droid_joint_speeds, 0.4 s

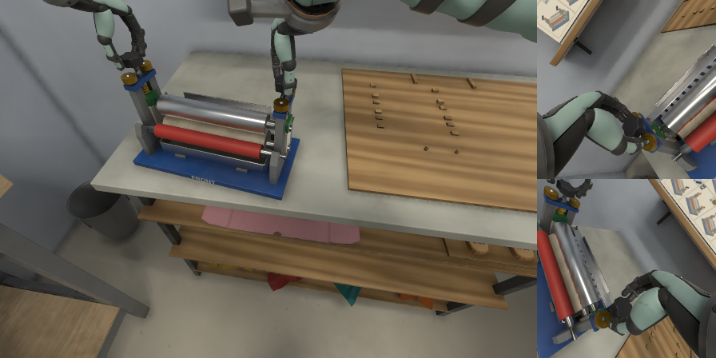R joints 119 48 -70 94 108 -101 97, 590 -22 197, -3 0 -100, 99 15 -3, 40, tips 11 13 104, 18 66 105, 3 65 105. L joints 102 67 -56 81 109 -93 49, 668 245 197, -1 4 -100, -96 28 3, 40, tips 13 -14 104, 18 -67 105, 4 -66 105. Torso joints 125. Base. Head 0 34. Camera 233 1 401, 62 0 -78, 0 -100 0

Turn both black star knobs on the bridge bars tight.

[-0.50, 0.00, 0.66, -0.26, 0.39, 0.36, -2.29, 0.49, 0.000, 0.000, 0.000, 0.000, 0.000, 0.000, 0.000, 0.000, 0.000, 0.47, -0.22, -0.64, -0.03, -0.08, -0.80, 2.25, 0.49, 0.000, 0.003, 0.000, 0.000, 0.003, 0.000, 0.000, 0.000, 0.000, 0.000, 0.000, 0.000, 0.000, 0.00, 0.00]
